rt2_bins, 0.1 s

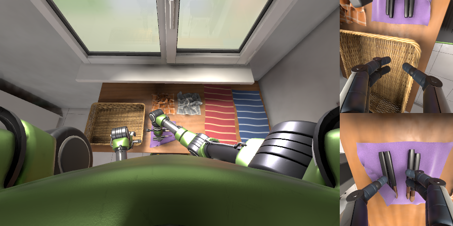R 290 80 53, 0 0 -100, 100 5 0, 38, tips 0 -28 145, 12 27 146, -12 27 146. L 242 256 142, 37 0 -93, -93 0 -37, 24, tips 0 22 145, 12 -20 146, -12 -20 146. Base. Head 0 69. Camera 87 1 1027, 36 0 -93, 0 -100 0

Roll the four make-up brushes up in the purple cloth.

0 125 128 127 128 128 129 177 128 128 128 128 128 128 128 128 128 128 128 128 128 128 128 205 128 128 128 128 128 128 128 128 128 128 128 128 128 128
